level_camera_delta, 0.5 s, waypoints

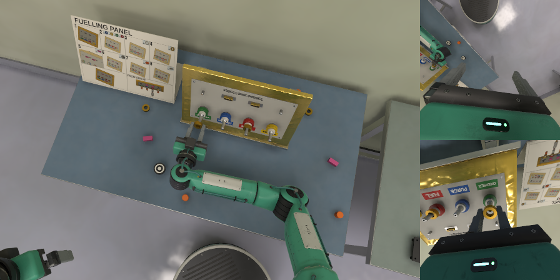R -46 1131 353, 25 30 92, -97 0 26, 31. L -340 690 -80, 0 100 0, -90 0 -43, 110. Base. Camera 1324, 0 97 26, 100 0 0

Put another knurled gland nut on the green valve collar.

R510512536500500500469 L501500500500500500500 B500500500
